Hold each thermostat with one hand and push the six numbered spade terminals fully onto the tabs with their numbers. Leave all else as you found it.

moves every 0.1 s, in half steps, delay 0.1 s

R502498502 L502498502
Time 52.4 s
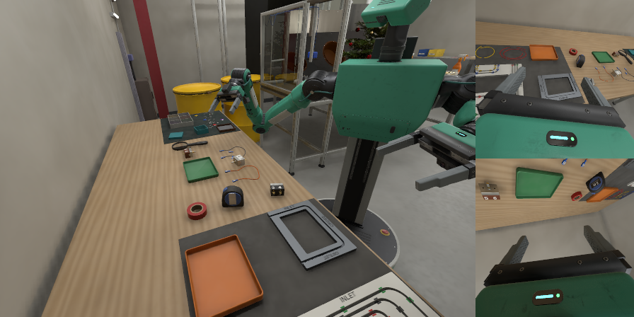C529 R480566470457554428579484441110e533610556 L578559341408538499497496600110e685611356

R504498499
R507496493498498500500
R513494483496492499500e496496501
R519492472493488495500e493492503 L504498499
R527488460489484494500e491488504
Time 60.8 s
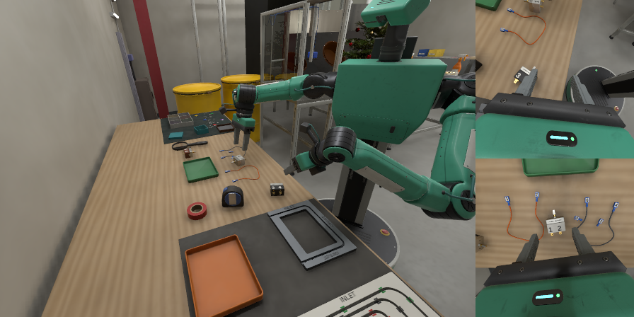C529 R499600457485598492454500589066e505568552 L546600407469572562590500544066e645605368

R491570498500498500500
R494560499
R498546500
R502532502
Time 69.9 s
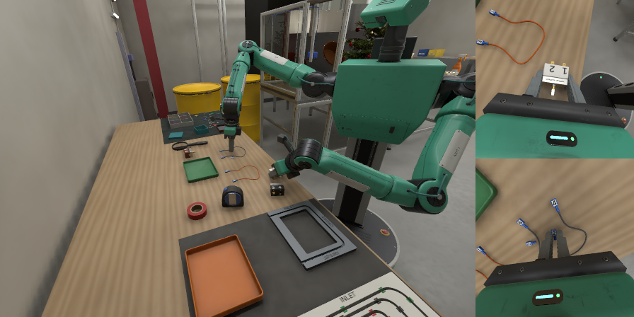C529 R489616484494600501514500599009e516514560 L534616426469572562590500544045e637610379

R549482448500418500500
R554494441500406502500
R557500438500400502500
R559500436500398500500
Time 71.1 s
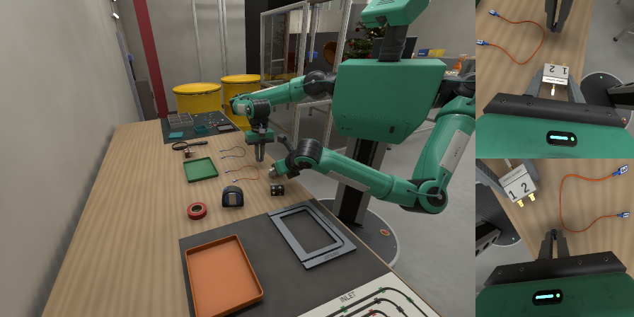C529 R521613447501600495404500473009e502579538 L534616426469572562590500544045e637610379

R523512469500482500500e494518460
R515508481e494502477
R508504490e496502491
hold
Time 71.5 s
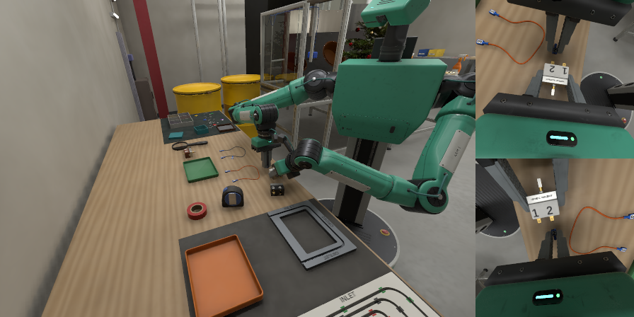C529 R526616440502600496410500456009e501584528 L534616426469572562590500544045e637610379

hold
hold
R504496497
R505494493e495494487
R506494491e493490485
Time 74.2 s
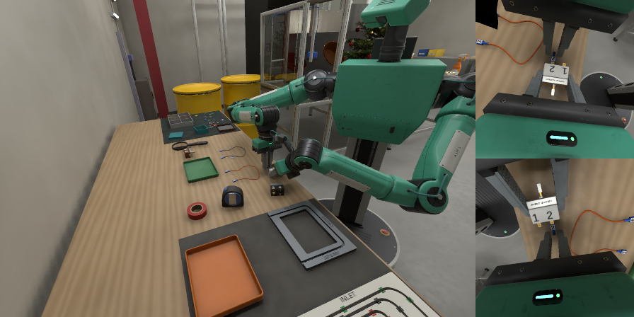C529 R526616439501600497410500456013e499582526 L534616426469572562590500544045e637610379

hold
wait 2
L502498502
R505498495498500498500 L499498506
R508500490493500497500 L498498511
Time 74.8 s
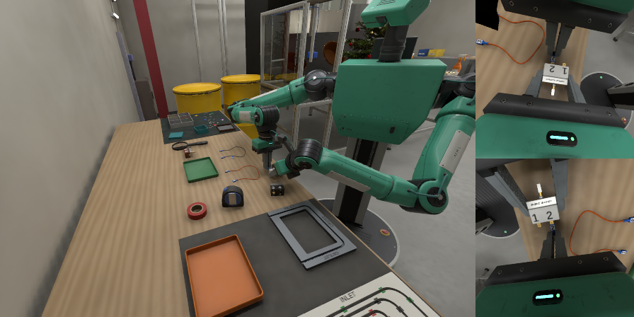C529 R526616438502600497410500456004e499582526 L534616426469572562590500544045e637610379

R511500484491500498500 L497496515
R513500481491500496500 L494496522e491504518
R514498479 L492496524
R515498481493498497500 L493496526
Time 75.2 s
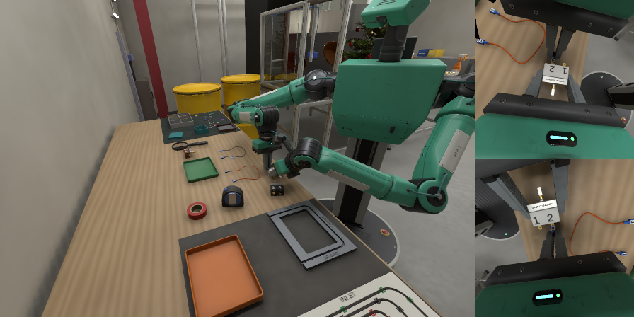C529 R527617437502600495410500457005e499583526 L534617426469573561589500545045e637609380

L495498525
R512498488 L496498523
R509496494500498498500 L500498512
R504494501504500501500 L506498501
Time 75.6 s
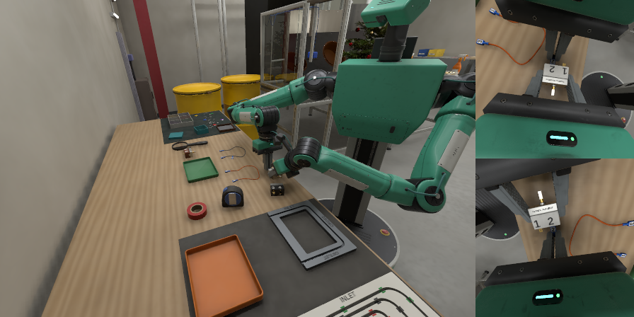C529 R527617437502600495410500457004e499583526 L533616427469573561589500545045e636609380

R501496506 L506498497
R498498511
L506498497
R500498508502500502500
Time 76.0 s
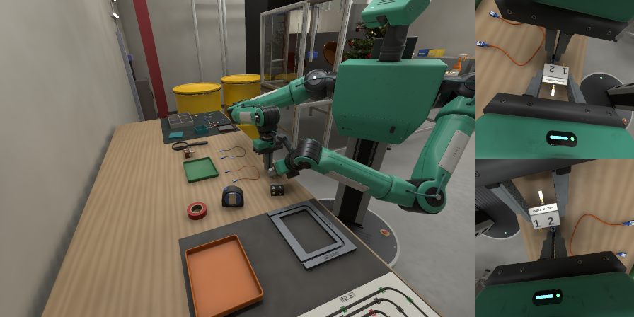C529 R527616437502600496410500456004e499583525 L534616427469571563590500544045e637610380

R499498506
hold
R499498506502500502511
R500498502
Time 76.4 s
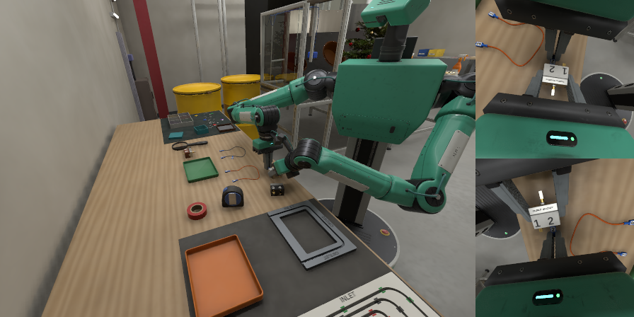C529 R527616437502600496410500456004e499583526 L534616427469571563590500544045e637610380

R504498497
R505498495
hold
L502498502
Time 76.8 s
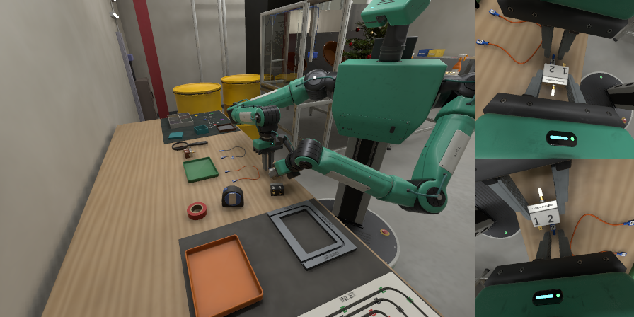C529 R527616437502600497410500456015e499583524 L534616426469572562590500544045e637610380

hold
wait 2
R497480507500504502500
R488464512499510504500
R468462512491530508500
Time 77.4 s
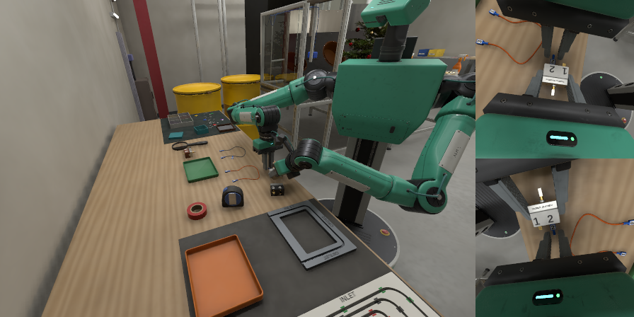C529 R527615437501600497410500457015e499583524 L534616426469572562590500544045e637610380

R449470510486554513500
R434484504482578514500
R425498500478592512503
R420504499477598506500
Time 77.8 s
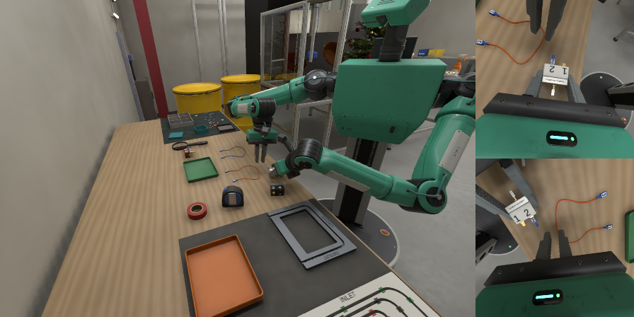C529 R517610439491599490401490492015e499577532 L534616426469572562590500544045e637610380

R421502501480598500500
R421502503486598490500
R423504502491600483500
R427506504496598478500
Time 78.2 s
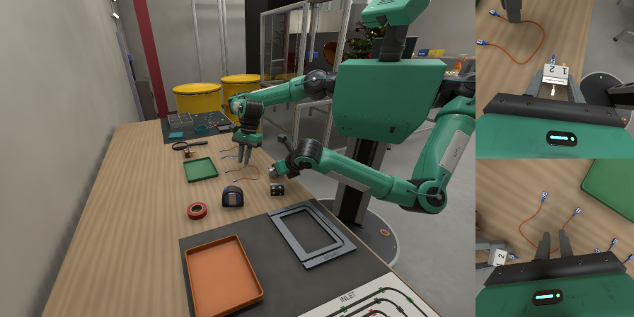C529 R499611439481597487421493561018e500575537 L534616426469572562590500544045e637610380

R434504504502592477500
R448502506504576479500
R464500505505554485500
R482498503505530493500
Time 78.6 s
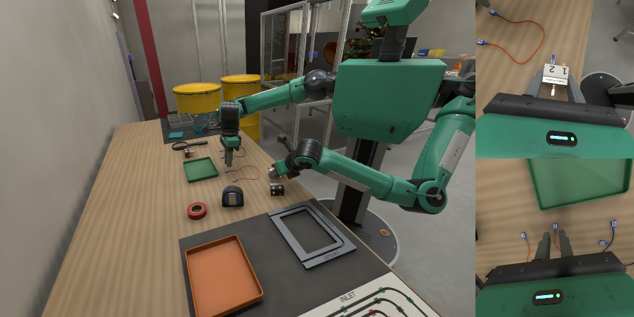C529 R485612440491600497474501597018e500579532 L534616426469572562590500544045e637610380

hold
hold
hold
R516518499500502500500
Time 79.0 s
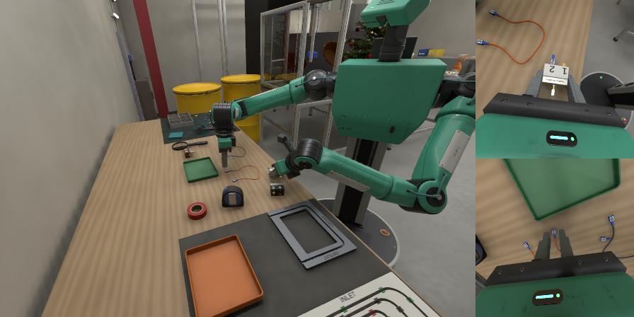C529 R483612440494600500487499599018e499580529 L534616426469572562590500544045e637610380

R526536499
R522540500500502500500
R511528502
R506516501
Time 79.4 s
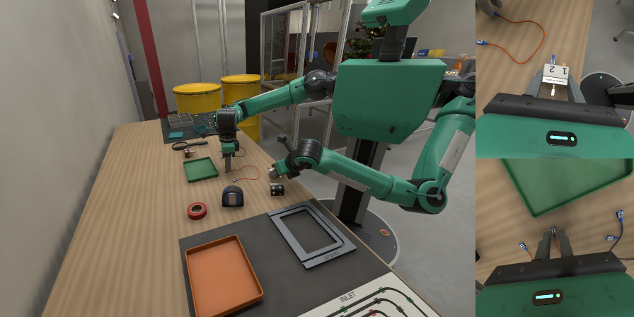C529 R486618440495600500488499599018e500582530 L534616426469572562590500544045e637610380

hold
hold
R504502499500500500482
hold
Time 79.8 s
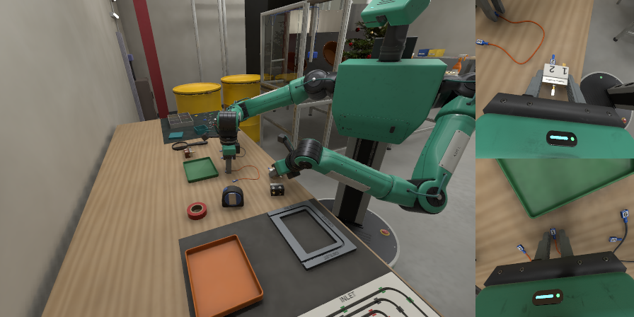C529 R486620440494600500489499599018e501583531 L534616426469572562590500544045e637610380

hold
hold
hold
hold
R506482501498494500500
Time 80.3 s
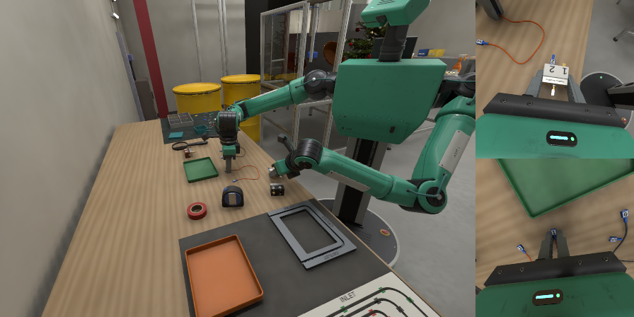C529 R486620440494600500489499599009e501583531 L534616426469572562590500544045e637610380

R515466501500486500500
R532460506500462500500
R552468508500436500500
R569482509500414500500
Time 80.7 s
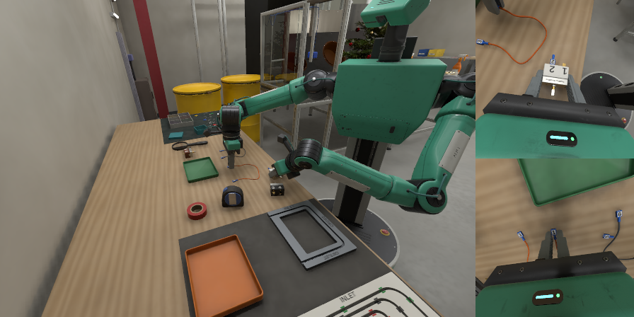C529 R491615441494600499470499595009e500581531 L534616426469572562590500544045e637610380

R580492511500402500500
R583498511502398502500
R584498513502398502500
R584498513500396500500
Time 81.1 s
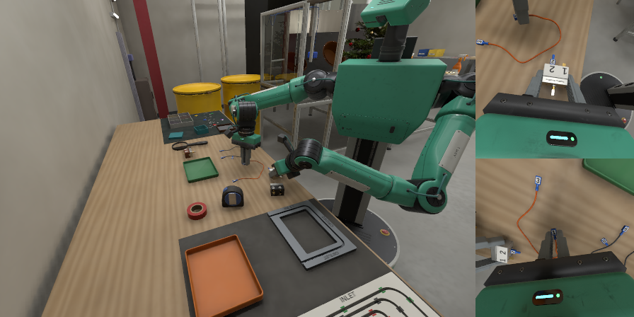C529 R507613443496600496415499553009e500577535 L534616426469572562590500544045e637610380

R584498513500396500500
R581500511500400500500
R577500508502408500500
R562504496502432500500
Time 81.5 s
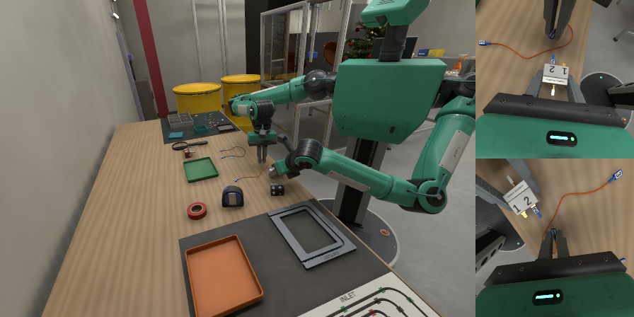C529 R523613445500600495402499482009e500576536 L534616426469572562590500544045e637610380

R546510485500456500500
R527512481500480500500
R517510483
hold
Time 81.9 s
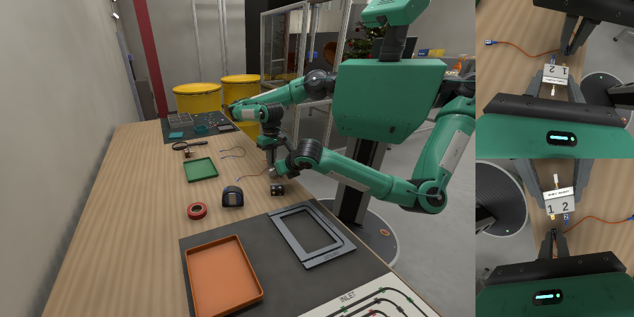C529 R531616442502600496411500455009e500582530 L534616426469572562590500544045e637610380

R504500497
hold
hold
hold
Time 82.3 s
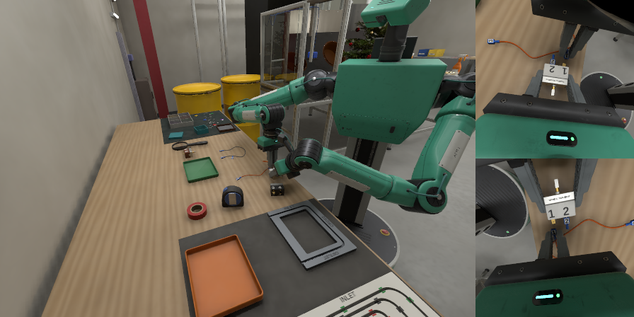C529 R532616442502600496410500455009e500583528 L534616426469572562590500544045e637610380

hold
R503498495
R502498489
R502498489
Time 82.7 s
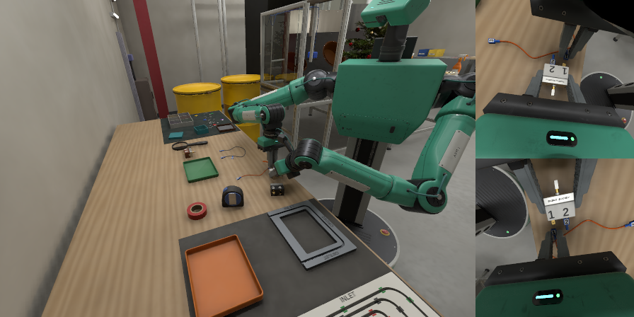C529 R532616441502600496410500455009e500584528 L534616426469572562590500544045e637610380

R504498491
R507498493 L501498504
R507498493496500499500 L501498506
R507498493 L500498508
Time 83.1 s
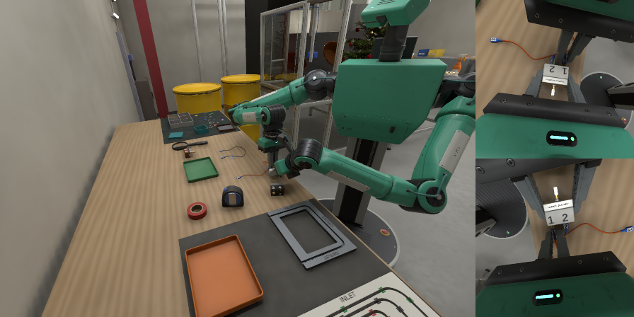C529 R532616439502600496410500456009e500586525 L534616426469572562590500544045e637610380

R507496493496500499500
R506496497500500500500 L501498506
R502496502502500502510 L502498502
R500496502502500502504
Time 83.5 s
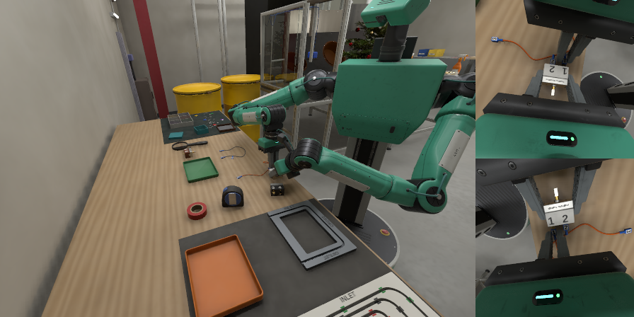C529 R533616439502600496410500456010e500586525 L534616426469572562590500544045e637610380

R500498502 L504498499
hold
hold
hold
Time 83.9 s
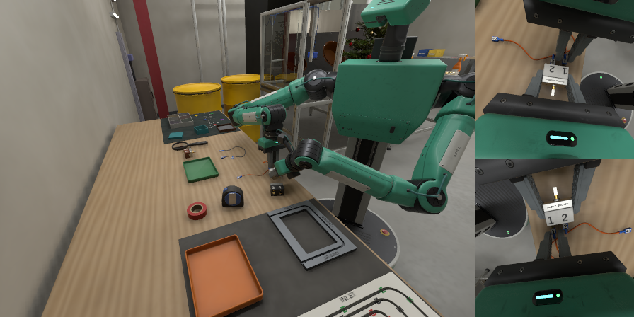C529 R532616439502600497410500456013e500586524 L534616426469572562590500544045e637610380

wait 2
R500498508
R496500513502500502500
R498500511
hold
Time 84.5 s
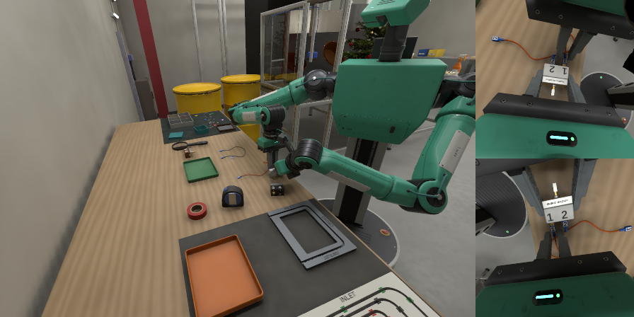C529 R532616440501600497410500456013e500585526 L534616426469572562590500544045e637610380

hold
R502498500500500500487
hold
hold
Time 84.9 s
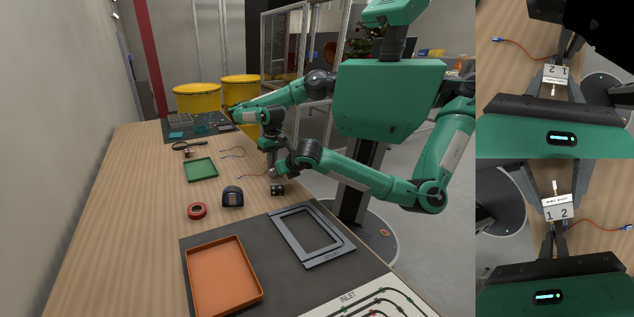C529 R531617441501600498410500456005e500585526 L534616426469572562590500544045e637610380

hold
L502498502
R506498497496500499500 L499498506
R508500490493500497500 L498498511
R512498486491500496500 L495498515
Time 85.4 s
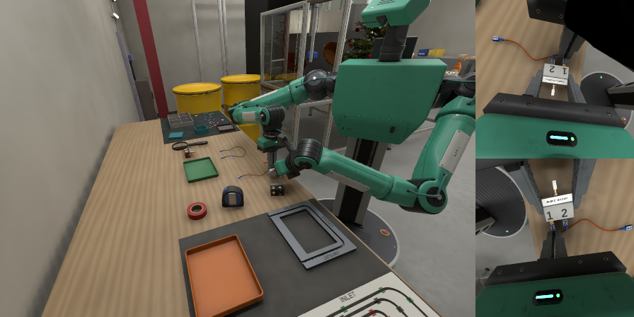C529 R531617441501600497410500456004e500584527 L534617426469572562590500544045e637610380

R513498481 L494496520
R513498481493498497500 L492496524
R513498481 L493498526
hold
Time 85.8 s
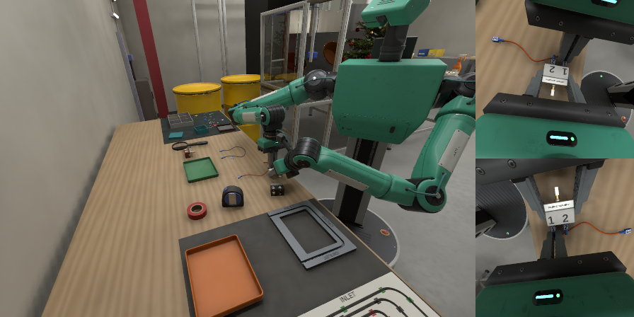C529 R532617439502600495410500455004e500585526 L533616427470573561590500544045e636609380

L496498521
R507498493498500500500 L502498510
R502496502502500502500e495490493 L506498501
R499496506504500501500e492480500 L506498499
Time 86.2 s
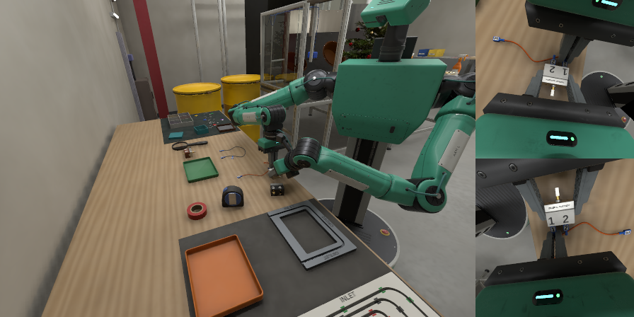C529 R532617439502600496410500456004e500586525 L534616426469573561590500544045e636609380

R496496511502500502500e494476509 L506498497
Re496482511
hold
hold
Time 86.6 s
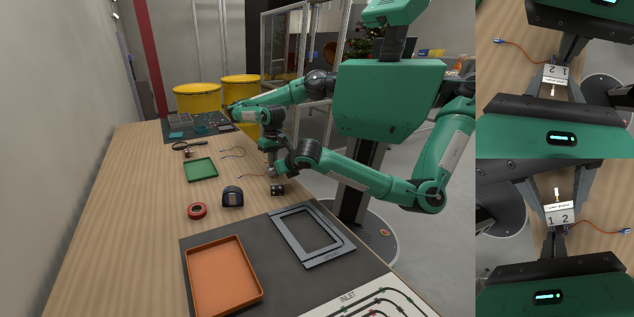C529 R532616440502600496411500455004e499582526 L533616427468571563589500545045e637610380

R500498502502500502511
R504498497 L507498493498500500517
R504498497
hold
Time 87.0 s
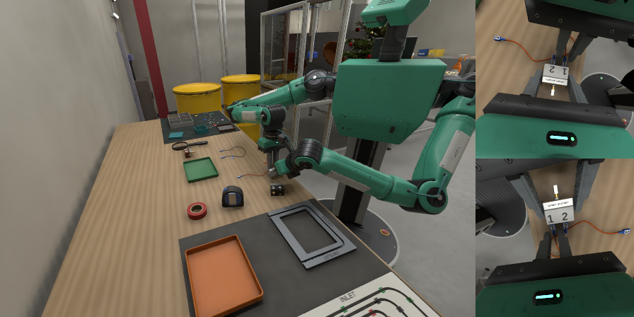C529 R532616439501600497411500455015e499582525 L534616426468572562589501545060e637610380

hold
hold
hold
hold
R495480507500498502500 L506476491
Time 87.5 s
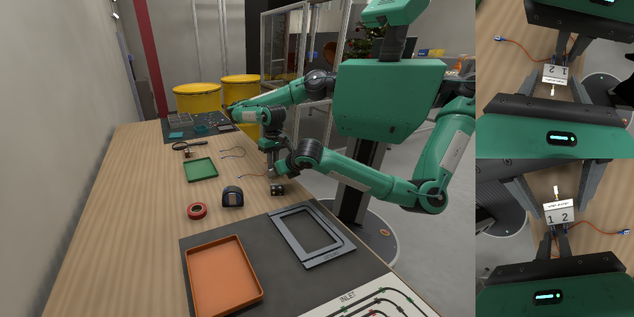C529 R532616439501600497411500455015e499582525 L534616426468572562589501545062e638610379

R485464517499496506500 L511450482
R458458526496486519500 L508422478500494500500e486472482
R431464533492474532500 L501408484500486498500e479466486
R404474539492464542500 L482418493500474500500e477470494
